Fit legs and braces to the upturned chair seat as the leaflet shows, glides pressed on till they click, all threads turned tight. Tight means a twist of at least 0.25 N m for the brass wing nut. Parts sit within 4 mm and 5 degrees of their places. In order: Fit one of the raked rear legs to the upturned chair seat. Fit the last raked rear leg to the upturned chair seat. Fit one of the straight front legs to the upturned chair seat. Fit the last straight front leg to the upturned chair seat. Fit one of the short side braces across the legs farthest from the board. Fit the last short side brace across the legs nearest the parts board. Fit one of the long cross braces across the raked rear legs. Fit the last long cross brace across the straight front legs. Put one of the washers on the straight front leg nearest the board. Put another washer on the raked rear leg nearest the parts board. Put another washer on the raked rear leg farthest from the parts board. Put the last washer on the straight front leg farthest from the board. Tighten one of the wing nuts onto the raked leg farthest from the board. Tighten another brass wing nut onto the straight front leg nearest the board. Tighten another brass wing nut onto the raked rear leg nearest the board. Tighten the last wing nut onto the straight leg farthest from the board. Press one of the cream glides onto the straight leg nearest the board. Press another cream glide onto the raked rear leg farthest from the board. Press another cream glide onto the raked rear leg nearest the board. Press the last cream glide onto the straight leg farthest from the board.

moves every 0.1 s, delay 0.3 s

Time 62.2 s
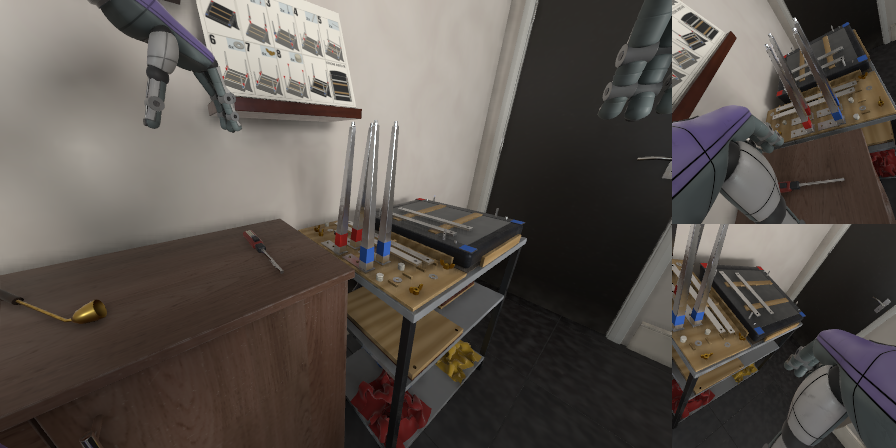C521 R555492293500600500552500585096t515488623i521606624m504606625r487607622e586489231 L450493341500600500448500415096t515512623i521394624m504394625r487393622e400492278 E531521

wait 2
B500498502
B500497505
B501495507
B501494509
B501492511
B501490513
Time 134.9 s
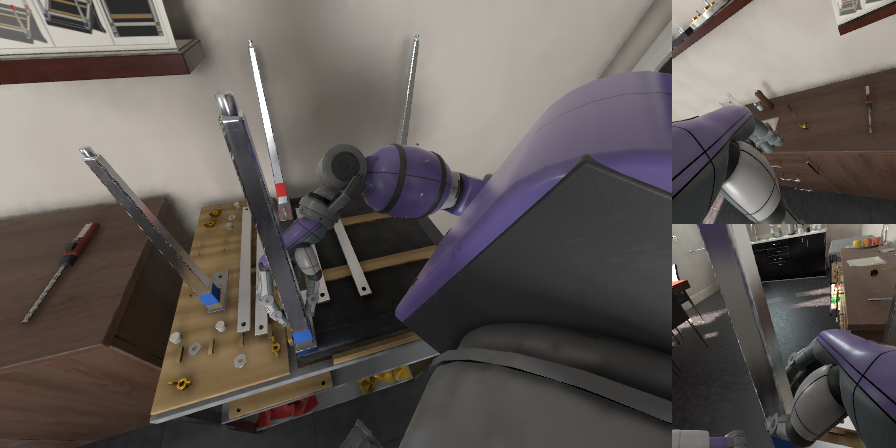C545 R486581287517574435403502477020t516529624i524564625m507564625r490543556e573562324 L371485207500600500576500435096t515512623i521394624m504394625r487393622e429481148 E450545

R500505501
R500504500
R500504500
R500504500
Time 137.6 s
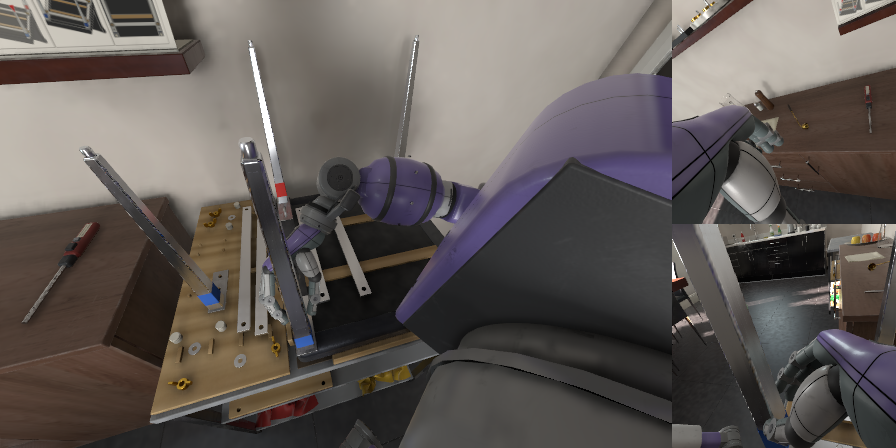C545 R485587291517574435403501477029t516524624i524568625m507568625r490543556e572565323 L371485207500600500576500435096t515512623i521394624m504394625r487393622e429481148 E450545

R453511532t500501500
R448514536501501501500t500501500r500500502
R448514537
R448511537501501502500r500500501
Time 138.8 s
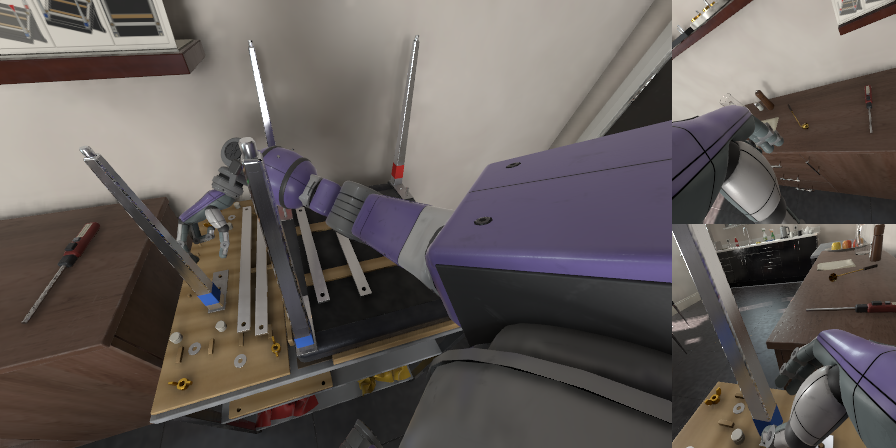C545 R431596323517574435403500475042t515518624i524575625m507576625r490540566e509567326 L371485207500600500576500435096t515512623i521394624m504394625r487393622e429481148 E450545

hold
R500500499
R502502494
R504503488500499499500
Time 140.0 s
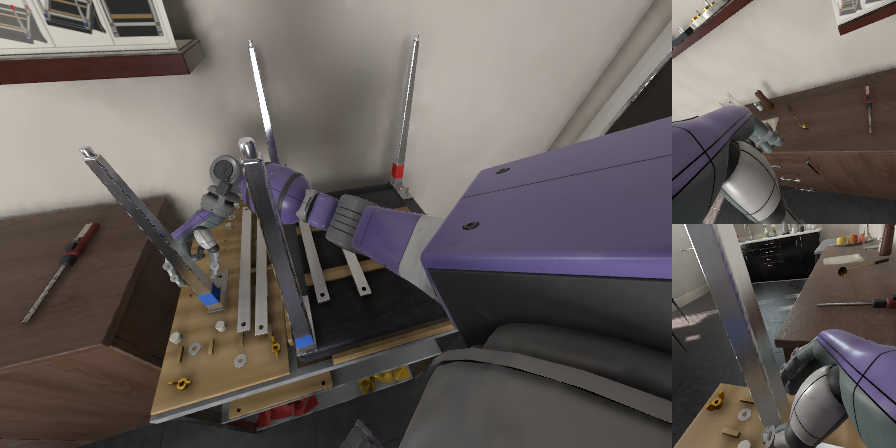C545 R430600314517575436403501475042t515518624i524575625m507576625r490540566e511573323 L371485207500600500576500435096t515512623i521394624m504394625r487393622e429481148 E450545

hold
hold
Rt500503500i500497500m499497500
Rt500505500i500495500m499495500
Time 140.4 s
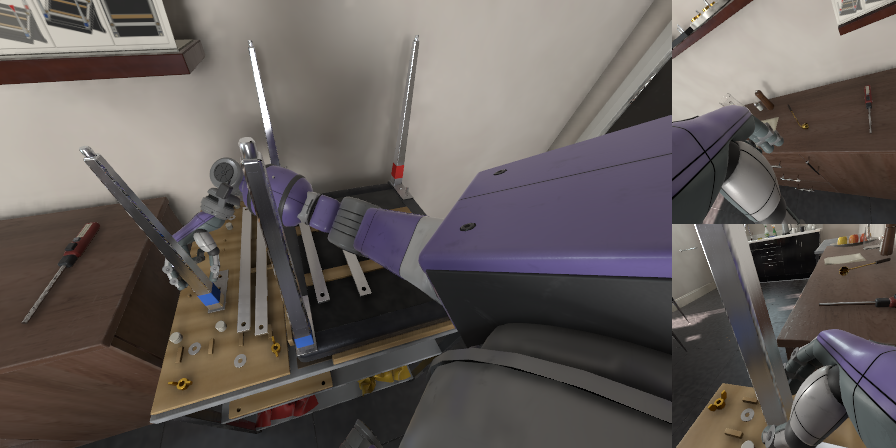C545 R430601313517574436403500475042t515518624i524575625m507576625r490540566e511574323 L371485207500600500576500435096t515512623i521394624m504394625r487393622e429481148 E450545

Rt500505500m500495500
Rt500504500i500495500m500495500
Rt500504500i500495500m500495500
Rt500504500i500495500m500495500
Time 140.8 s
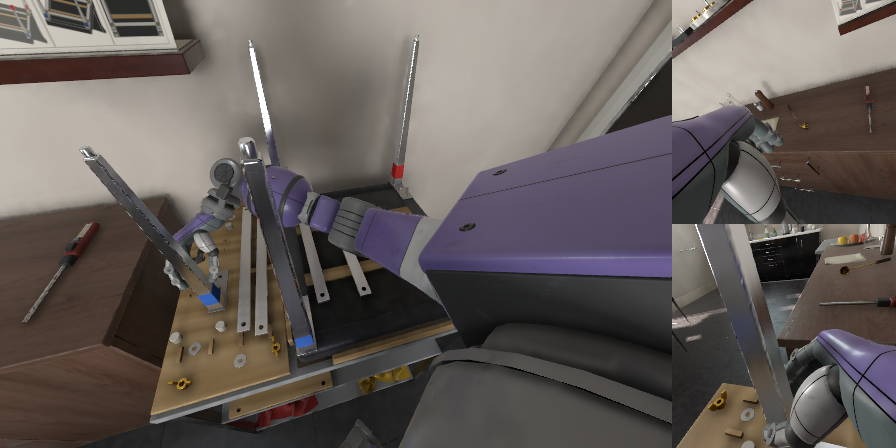C545 R430601313517574435403500475035t515522624i524571625m506572625r490540566e511574323 L371485207500600500576500435096t515512623i521394624m504394625r487393622e429481148 E450545

Rt500504500i500495500m500495500
Rt500502500i500495500m500495500
Rt500506499i499498500m500497499
Rt501519494i498493497m500493496r500501498
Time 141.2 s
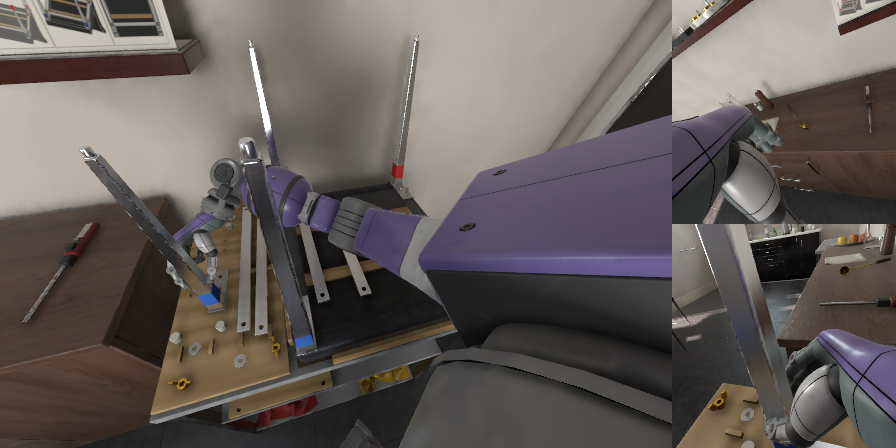C545 R430601313517574435403500475025t515526625i524566625m506566626r490540566e511574323 L371485207500600500576500435096t515512623i521394624m504394625r487393622e429481148 E450545

Rt503530489i498487495m499488494r500500497
Rt503532487i498485494m499485493r500500497
Ri498484494m499484493r500500497
Rr500500497
Ri498484495r500500497
Rr500501497
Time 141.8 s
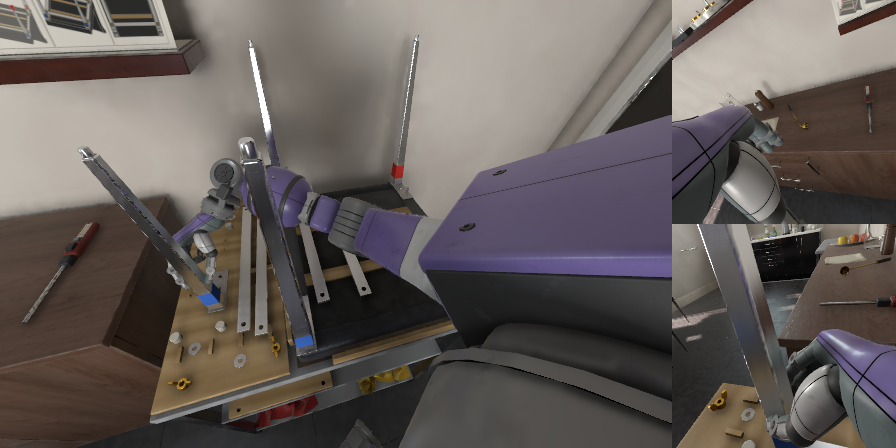C545 R430601313517574435403500475020t515529624i524564625m506564625r490540563e511574323 L371485207500600500576500435096t515512623i521394624m504394625r487393622e429481148 E450545

hold
R500499500r500501497
R500493500
R500486500
R501478501500500501500r500501499
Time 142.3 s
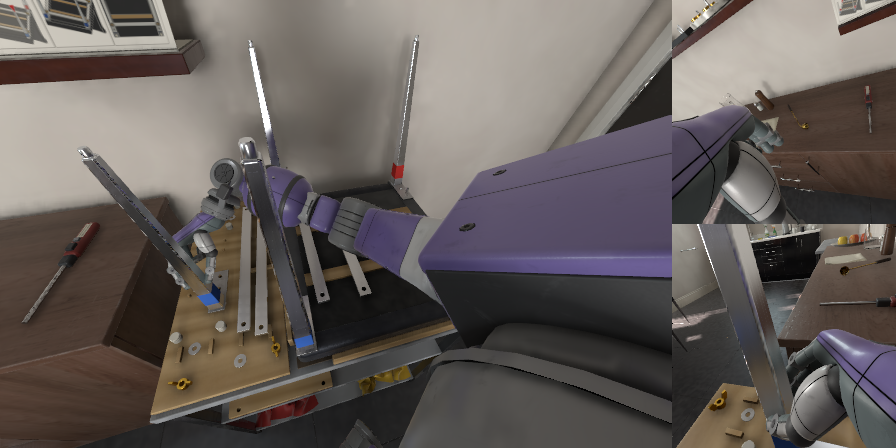C545 R430601313517574435403500475020t515529624i524564625m506564625r490541559e511574323 L371485207500600500576500435096t515512623i521394624m504394625r487393622e429481148 E450545

R504474501e505491508
R510475503500499500500
R516480504500498500500
R524483507500495500500
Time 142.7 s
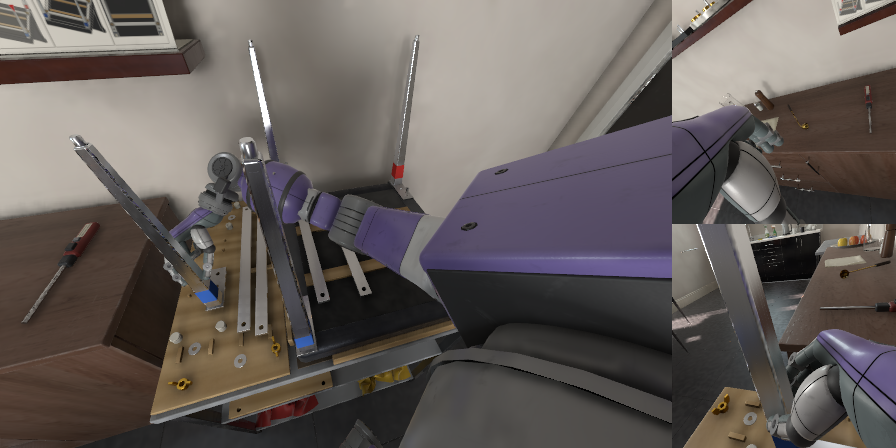C545 R430596312517574435403500475020t515529624i524564625m506565625r490542556e512573324 L371485207500600500576500435096t515512623i521394624m504394625r487393622e429481148 E450545

R531484510500493500500
R538481514500491500500
R542478516499489500500
R543474517499489500500
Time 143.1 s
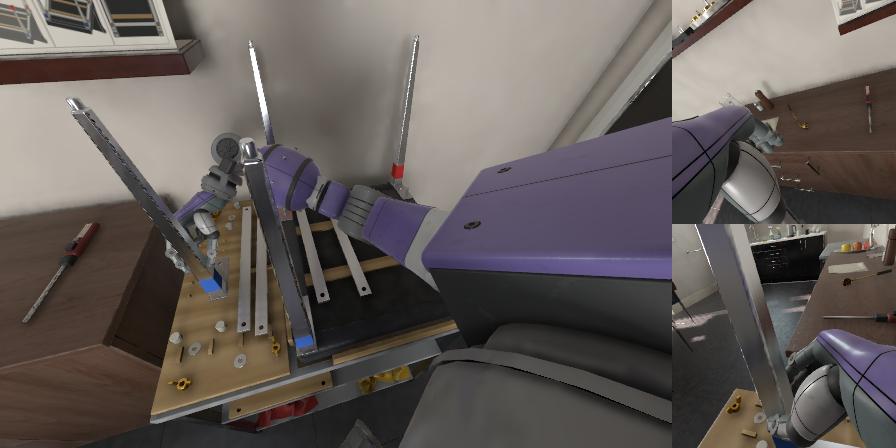C545 R437588314519575436404500472020t515529624i524564625m506565625r490543556e517570327 L371485207500600500576500435096t515512623i521394624m504394625r487393622e429481148 E450545

R543472517500490500500e523481514
R543471516500491499500e530471517
R544469514500493499500e533470515
R544468513500495500500e534472511
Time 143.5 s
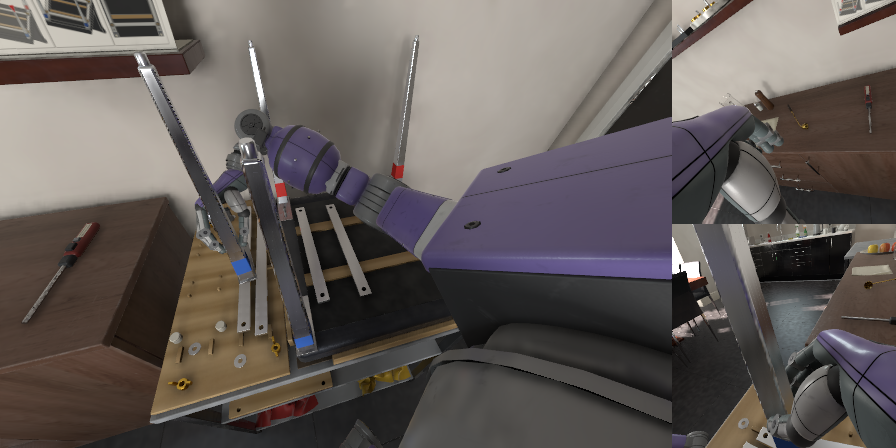C545 R454579320527575439409499459020t514529624i524564625m506565625r490543556e525566331 L371485207500600500576500435096t515512623i521394624m504394625r487393622e429481148 E450545

R544468511500496500500t505531488i497484494e534476507
R544469509e534479504
R544469507e535483500
R547469506499501499500e540481497
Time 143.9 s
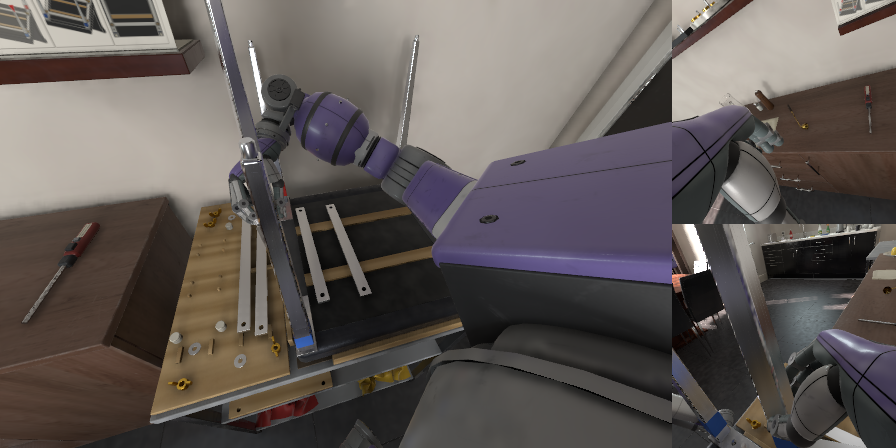C545 R472567326533575443414500450020t514529624i524564625m506565625r490543556e538555337 L371485207500600500576500435096t515512623i521394624m504394625r487393622e429481148 E450545

R548470504499502500500
R548473502500503500500
R549474500500504499500
R551476498499506499500
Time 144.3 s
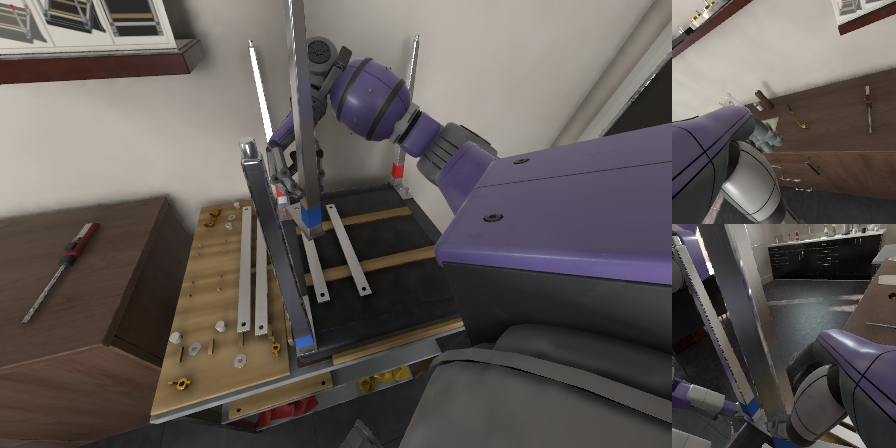C545 R491554329534575443414500449020t515529624i523564625m506564625r490543556e554546338 L371485207500600500576500435096t515512623i521394624m504394625r487393622e429481148 E450545

R552479495499506500500
R551483493500506500500
R551486491500506500500e545438456
R552490489500507500500e538448452
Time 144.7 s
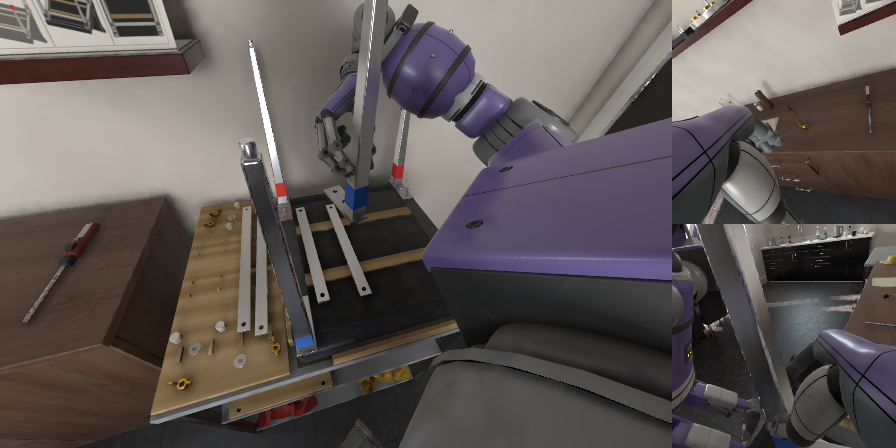C545 R512544329531575441411500454020t515529624i523564625m506564625r490543556e574535332 L371485207500600500576500435096t515512623i521394624m504394625r487393622e429481148 E450545

R553494487500507500500
R553501486500506499500
R553507485500506499500
R550514484500505499500
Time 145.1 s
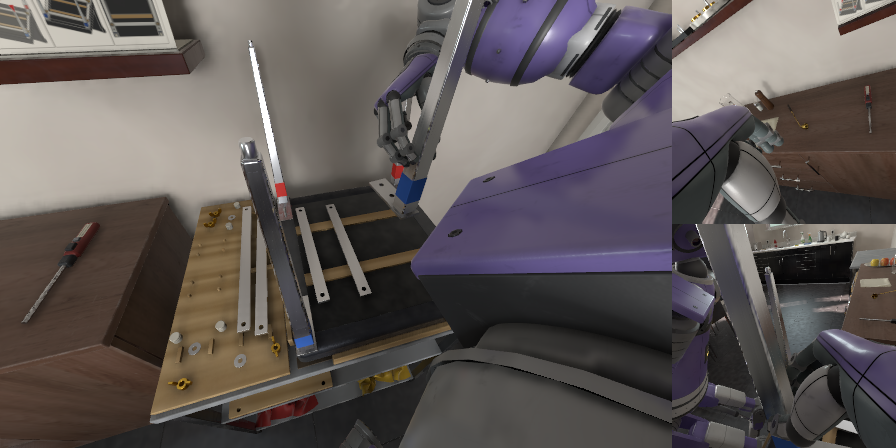C545 R533538325525575438407500463020t515529624i523564625m506564625r490543556e593511314 L371485207500600500576500435096t515512623i521394624m504394625r487393622e429481148 E450545

R547520483500504500500
R542527484500503500500
R537533485500502499500
R528537488
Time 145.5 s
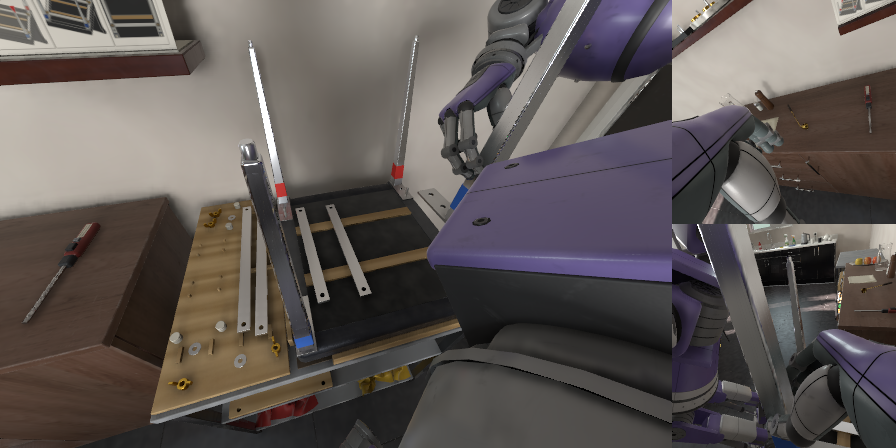C545 R555541318519575436404500471020t515529624i523564625m506564625r490543556e603503295 L371485207500600500576500435096t515512623i521394624m504394625r487393622e429481148 E450545

R522540490500500499500
R516539493
R510535496
R505527498
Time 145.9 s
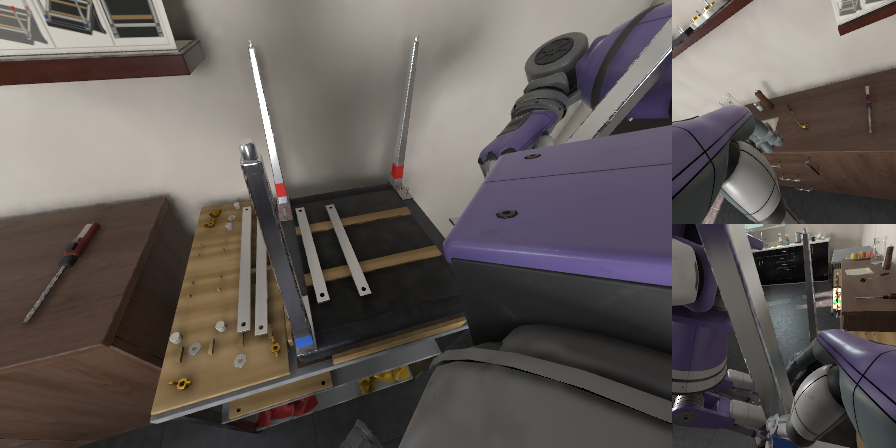C545 R570555312516575436403499475020t515529624i523564625m506564625r490543556e607504285 L371485207500600500576500435096t515512623i521394624m504394625r487393622e429481148 E450545

R502520499
R500513500
R500509500
R500504500
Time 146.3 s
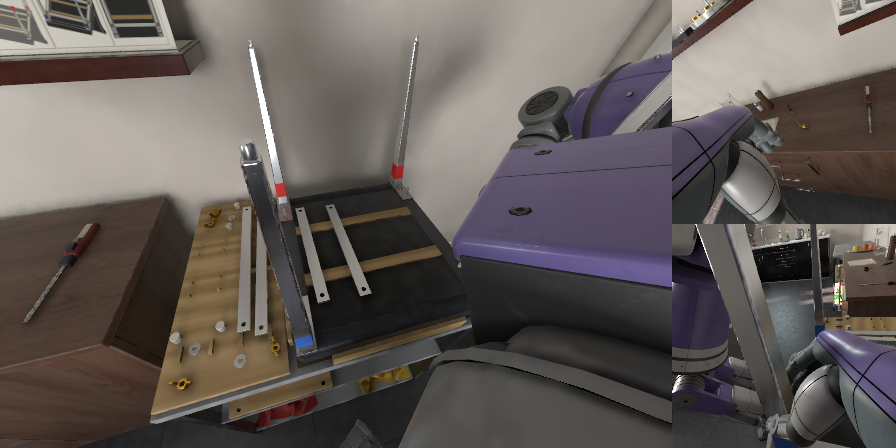C545 R575570309516575435403500475020t515529624i523564625m506564625r490543556e608508285 L371485207500600500576500435096t515512623i521394624m504394625r487393622e429481148 E450545

hold
hold
R503500501
R506501503
